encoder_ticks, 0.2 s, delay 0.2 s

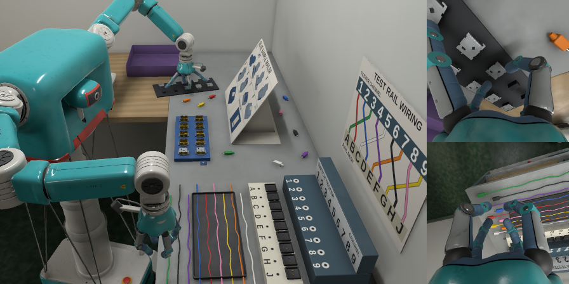R joints 74 71 -65 74 94 -93 -28, 523 -451 167, -1 0 -100, 68 73 0, 33, tips 0 -23 123, 22 0 123, 0 23 123, -23 0 123. L joints 44 109 -79 108 -80 51 -49, 285 582 25, 0 0 -100, 55 -84 0, 36, tips 0 24 111, 96 0 108, 0 -25 111, -96 0 109. Torso joints 492. Base. Camera 761 -992 870, -17 80 -58, 97 22 2
2888,2859,1306,2895,3120,995,1731,33,0,-23,123,22,0,123,0,23,123,-23,0,123,2543,3286,1144,3274,1133,2624,1486,36,0,24,111,96,0,108,0,-25,111,-96,0,109,492,0,0,2048

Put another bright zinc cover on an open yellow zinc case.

2888,2859,1306,2895,3120,995,1731,33,0,-23,123,22,0,123,0,23,123,-22,0,123,2534,3271,1139,3264,1124,2611,1489,36,0,24,111,96,0,108,0,-25,112,-96,0,108,492,0,0,2048
